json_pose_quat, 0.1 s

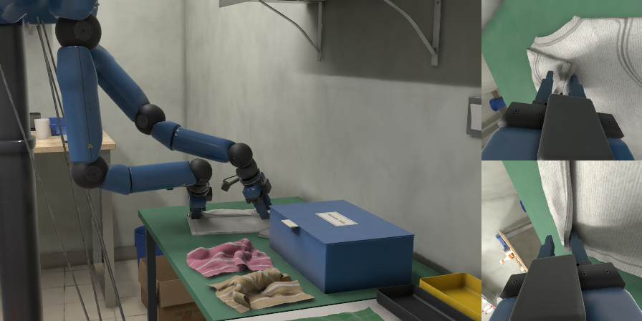R 418 12 830, 7 71 -70, -6 -70 -71, 34. L 636 -55 831, 45 23 -87, -47 -77 -44, 34. Base. Camera 81 -1849 1334, 25 95 -18, 97 -25 0
{"right": {"position": [0.418, 0.012, 0.830], "rotation": [0.385, -0.922, 0.041, -0.019], "gripper": 0.034}, "left": {"position": [0.636, -0.055, 0.831], "rotation": [0.181, -0.921, 0.290, -0.186], "gripper": 0.034}, "base": [0.000, 0.000, 0.000]}

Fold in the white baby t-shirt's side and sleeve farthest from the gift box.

{"right": {"position": [0.417, 0.016, 0.832], "rotation": [0.384, -0.922, 0.041, -0.018]}, "left": {"position": [0.638, -0.052, 0.832]}}
